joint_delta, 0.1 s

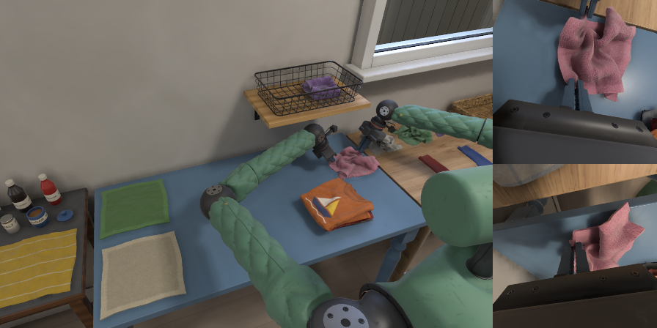R joints 88 64 -93 93 -73 72 -65, 816 -433 823, 6 37 -93, -100 1 -6, 6. L joints 79 11 -83 84 88 -58 -22, 811 -274 822, 5 -59 -81, -100 0 -6, 4. Torso joints 532. Base. Camera -77 487 1714, 72 -29 -64, -38 -93 -1

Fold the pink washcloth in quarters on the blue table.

R504538504540490490500501 L512511488543479511539496 T501 B500500500
